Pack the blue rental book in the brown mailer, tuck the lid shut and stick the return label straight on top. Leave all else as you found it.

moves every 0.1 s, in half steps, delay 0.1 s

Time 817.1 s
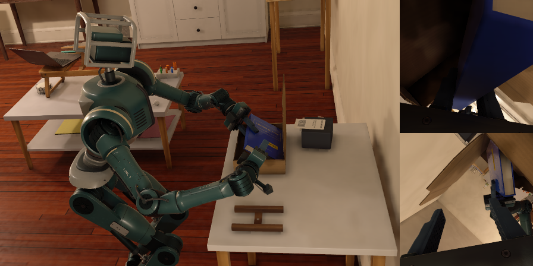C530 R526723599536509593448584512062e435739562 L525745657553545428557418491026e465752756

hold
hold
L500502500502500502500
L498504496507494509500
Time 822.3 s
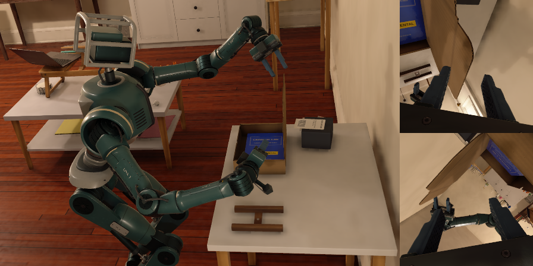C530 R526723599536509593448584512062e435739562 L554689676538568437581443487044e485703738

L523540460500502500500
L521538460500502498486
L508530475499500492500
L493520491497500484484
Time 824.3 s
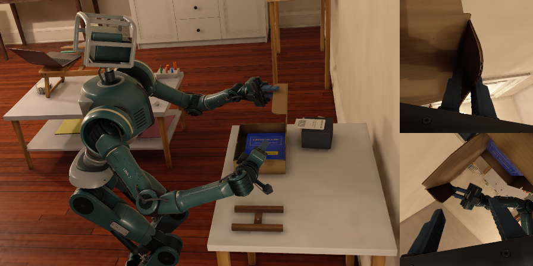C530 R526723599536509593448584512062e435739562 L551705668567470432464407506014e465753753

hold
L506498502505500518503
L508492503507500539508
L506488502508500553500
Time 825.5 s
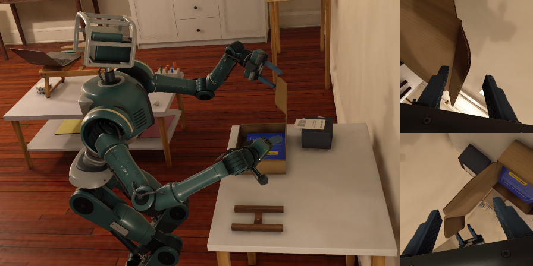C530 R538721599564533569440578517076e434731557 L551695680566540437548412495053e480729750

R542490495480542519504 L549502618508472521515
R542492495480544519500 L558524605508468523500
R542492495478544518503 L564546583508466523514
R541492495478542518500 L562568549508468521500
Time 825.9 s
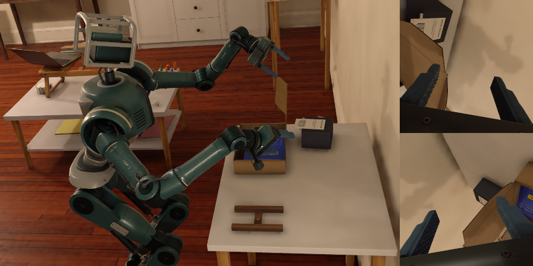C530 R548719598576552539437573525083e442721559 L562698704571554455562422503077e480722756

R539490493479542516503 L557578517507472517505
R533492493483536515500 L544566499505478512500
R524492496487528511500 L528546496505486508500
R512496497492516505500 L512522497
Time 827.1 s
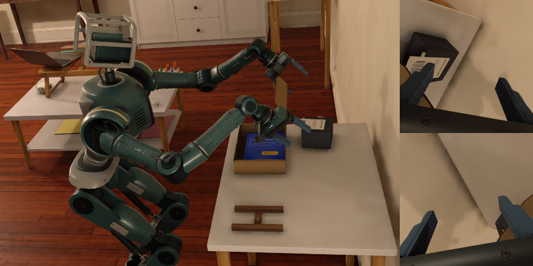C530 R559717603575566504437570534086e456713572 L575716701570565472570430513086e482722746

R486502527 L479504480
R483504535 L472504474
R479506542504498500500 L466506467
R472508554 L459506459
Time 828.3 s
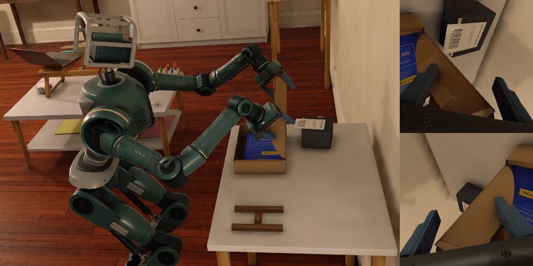C530 R548720622562568539425567501073e455717571 L558719686546568443571433477072e481725747

R474510528502436506489 L467510481500564506489
R462516529500442506500 L455516484502558504500
R450520526500450504492 L446518494502548504492
R444526518500470502500 L442524503500530502500
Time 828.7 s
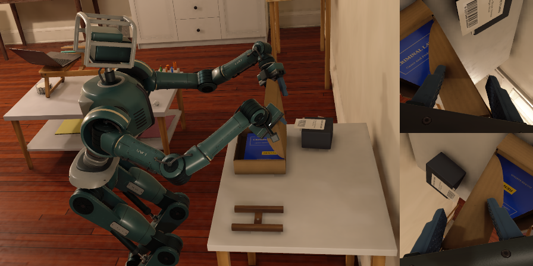C530 R541723627535570562430563468054e457718574 L550722684514571431556437447053e483722745

R445532512500488500496 L445530510500512500497e480552526
R443538508 L447534512e476558528
R445542506500500502497 L449536510
R450544504 L453540512
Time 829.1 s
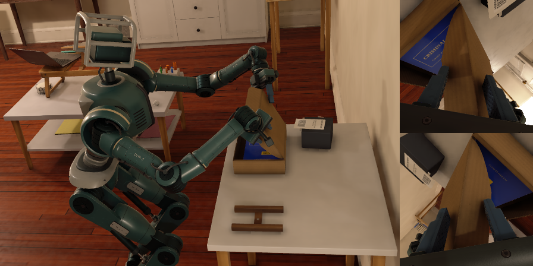C530 R529729629530570565433564462046e449724567 L538729685508571430551437442048e477733752

R454546502 L459542513
R462544501 L465538509
R472536500 L473532506498500502500
R484522501 L486518503
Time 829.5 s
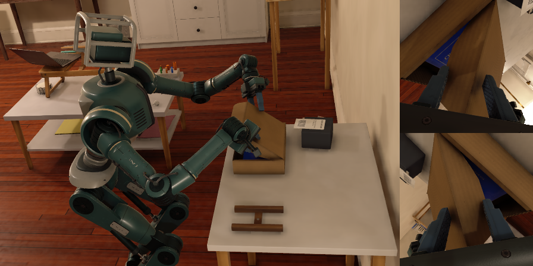C530 R520738630530570565433563462046e442729562 L530737688508571430551437442048e472742757

L496506502
R498502500
hold
R498498498500498500508
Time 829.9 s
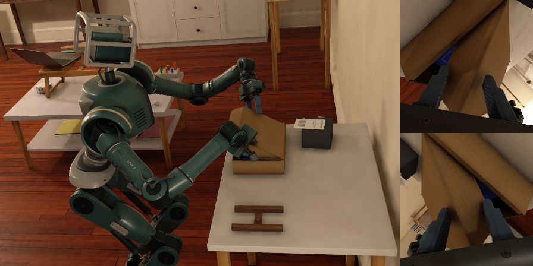C530 R519740630529570565433563462046e441729562 L529739688507571430552437442048e471742758

R493486485
R488466471500502500506
R477440480500510502500
R466420503502518504500
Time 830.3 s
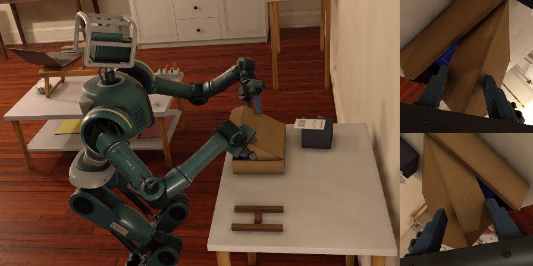C530 R517735626530571564432563462056e439726559 L529739688507571430552437442048e471742758

R463422539504524504500
R468436570504528506497
R484464595504524506500
R499492608504520504500
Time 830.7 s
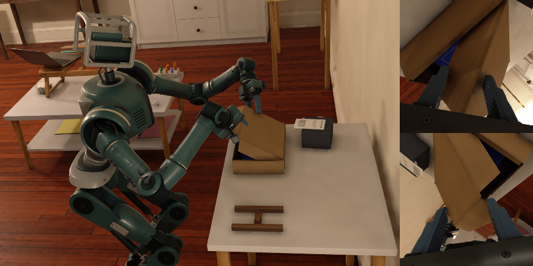C530 R510719637539571559424561477053e444720561 L529739688507571430552437442048e471742758

R505506615504518504500
R505506615504518504500
R507506611502518502500
R506508603502516502500
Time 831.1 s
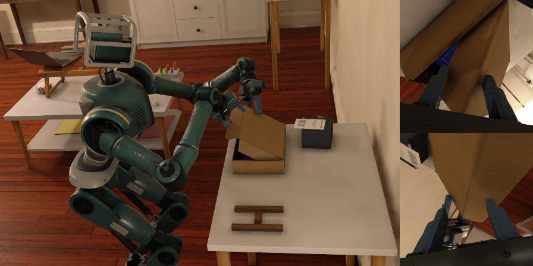C530 R511720662545571555420559489053e459719576 L529739688507571430552437442048e471742758

R504506581502512502500
R504504554502508502500
R502502526
hold
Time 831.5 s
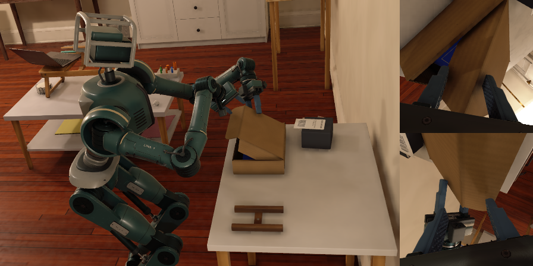C530 R512721678548571552419558496053e465718587 L529739688507571429552437442048e471742758

R500500500
hold
hold
R502512500500502500500
R504528500
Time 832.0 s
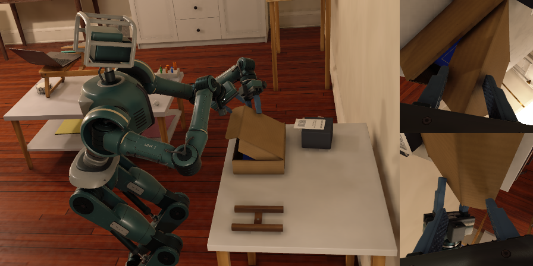C530 R512722679549571551419558497053e465719587 L529739688507571429552437442048e471742758

R506530500
R506526498 L500500500
R504522498 L505488514
R502518498 L512474531502502498488
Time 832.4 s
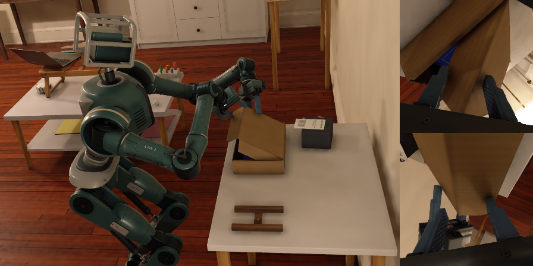C530 R513728679549571551419558497053e464722587 L529738690507571430552437442048e471742758

R500514498 L532472529507514485500
R500514498 L555480514514528471482
R500514498 L566492497521538464500
R498512498 L569500487523540460490
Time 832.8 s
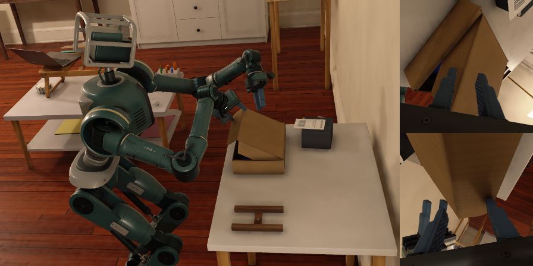C530 R513731679548571551418558497053e463724586 L539733693507576435527436428025e477731755

R500508498 L568510479521540458500
R500504498500500500500 L564520471521542458497
L557536458523540458500
L552550448521538458500
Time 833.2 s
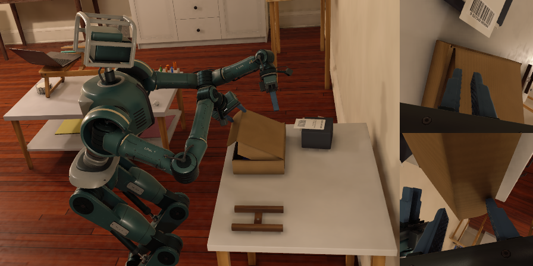C530 R512732678548571552418558498053e463724586 L553738687513583446484448416014e483721744

L542558447517534465500
L532558452514526473500
L521550464507514485500
L510542475502504494500
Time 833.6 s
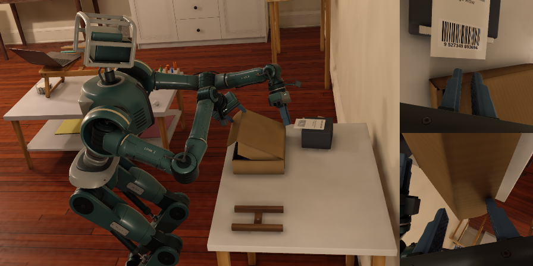C530 R512732678548571552418558498053e463724586 L560750677519585451458462418014e484721734

L503526486
hold
hold
hold
R506508500500500500497 L500502506
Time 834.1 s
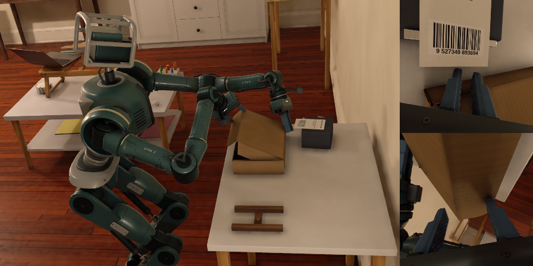C530 R512732678548571552418558497053e463724586 L561753675520585451458463418014e483722733

R512514499 L499504512
R520520498500500500495 L499504510
R522520496500500498493
R524522496
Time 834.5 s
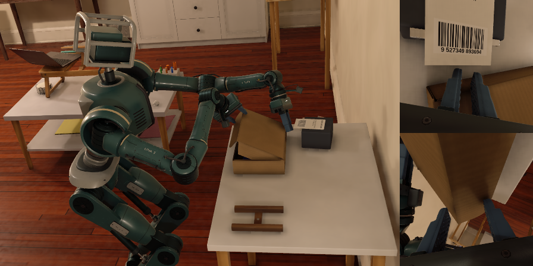C530 R515734678548571552418557497044e462726586 L561753676521585451458462418015e483723734

R522524496
R512528497
R500530498498502500488
R492528499
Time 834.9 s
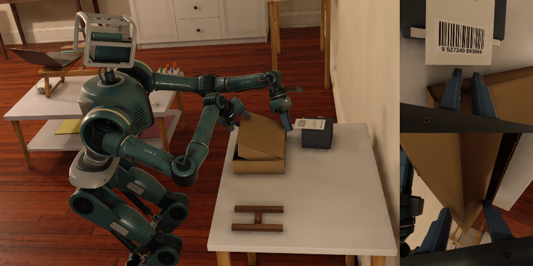C530 R517739677548570552418558497041e461729585 L561753676521585451458462418015e483723734

R484524501
R480520502500500500496
R480516502500500500510
R482512503
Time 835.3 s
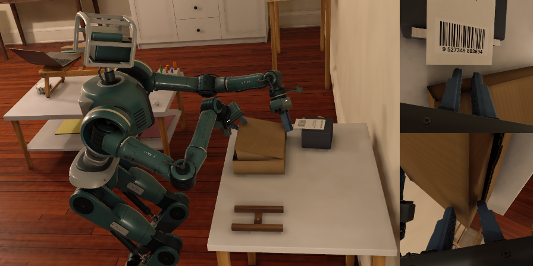C530 R514743678549570552419558498032e460732584 L561753677521585451458462418015e483723734

R479512506500500502513
R481522507
R486532505
R492538501
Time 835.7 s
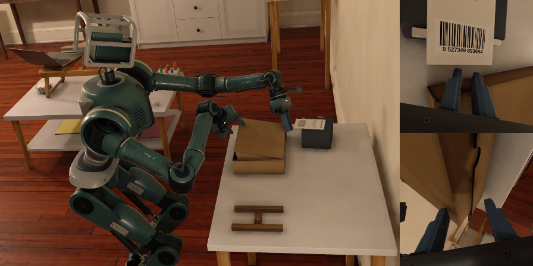C530 R510747679549570552419558498050e458734584 L561753677520585451458462418015e483723734

R496536502
R496534502e492510495
R498528500498500500503
R500518500
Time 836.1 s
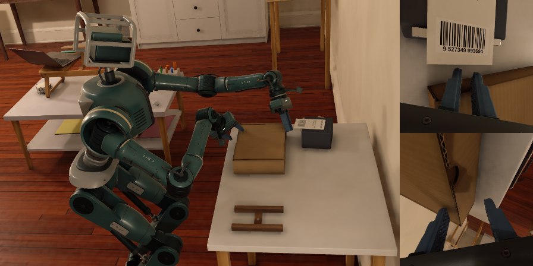C530 R509754679549570552419558498050e456737583 L561753677520585451458462418015e483723734

hold
hold
hold
hold
R496490496 L495486512
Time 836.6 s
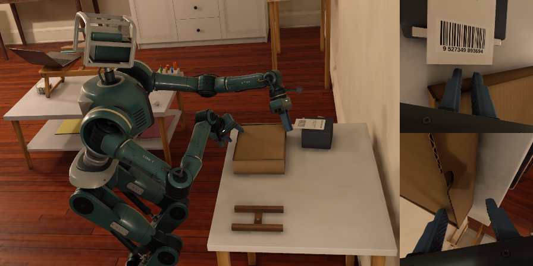C530 R509754679550569552420560498053e456737583 L561753677521585451458462417015e483723734

R494466494500500504497 L490466523500498502497
R507434491502502500500 L481444537498494502500e497504536
R527422486502506496496 L474438544498490504497e492506546
R563430485503512490500 L468448550495480508500
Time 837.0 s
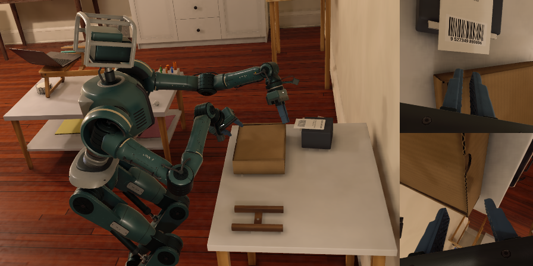C530 R511743677551569551420560500046e459732583 L557743684521585451462461416008e483723742

R597442488505516486496 L462454551491472509500
R613462493505516486500e522478528 L458460551491470509500
R616486499505514486500e521484534 L460464549491470511492
R614508505503512488500 L469472540493474509500
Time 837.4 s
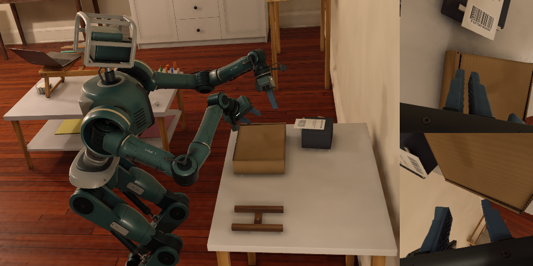C530 R534734675563562547426567511042e463727589 L548733695527583451484454413000e479727755

R610524511503510490496 L478480528496482506500
R605530514503508492500 L487490513498492504500
R595530514503508492500 L496498504498498502500
R573522510503506492500 L500500500
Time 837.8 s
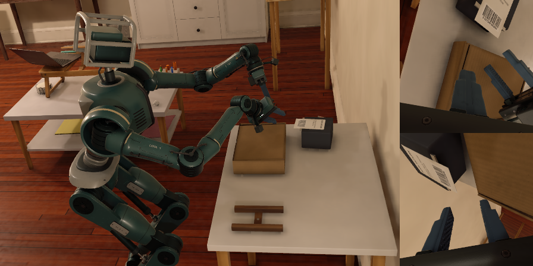C530 R557740678569558544431570517038e468727602 L544731699529583452493452413000e477728759

R548514506502504494500
R524506502
R508502501500502498500
hold
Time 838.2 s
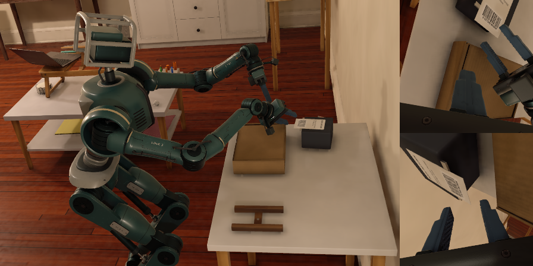C530 R564742678571555543433572519038e469727606 L544731699528583452493451413000e477728759

hold
R514512501500504500500
R528522500500508500500
R534522497
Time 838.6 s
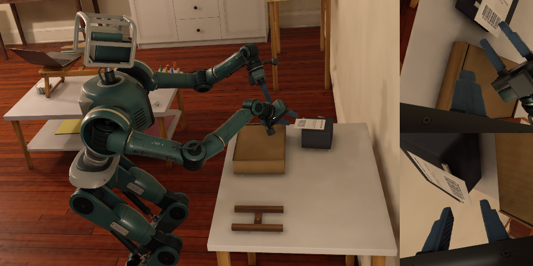C530 R567744678573555541434572521038e469727609 L544731699528583452493451413000e477728759

R535514491500502500495
R525508492
R514504495500500500489
R508496497
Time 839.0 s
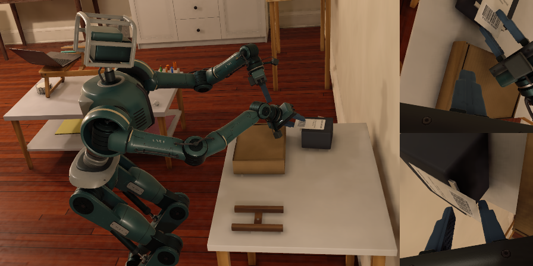C530 R572746677573556540434572521026e470726613 L544731699529583452493451413000e477728759

R506488496500502500487
R508484497
R512486495498502500483
R508494495498500500500
